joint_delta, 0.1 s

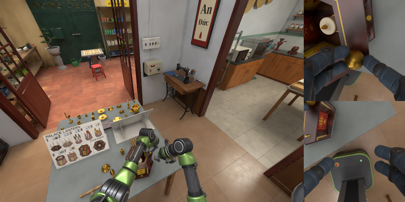R joints -5 -3 121 38 -99 109, 463 -129 1096, 17 -2 -99, -9 -100 0, 53, tips 0 -36 145, 12 35 146, -12 34 146. L joints -27 28 63 19 -70 134, 587 -49 986, -7 20 -98, 35 -91 -21, 18, tips 0 20 146, 12 -15 147, -12 -17 147. Torso joints 822. Base. Head -6 38. Camera 120 -11 1841, 78 -9 -62, -11 -99 0

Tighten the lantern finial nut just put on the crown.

R500499501500500500501i500500500m500500500 L506521465579368164484t500486494i500507497m500509496 B500500500
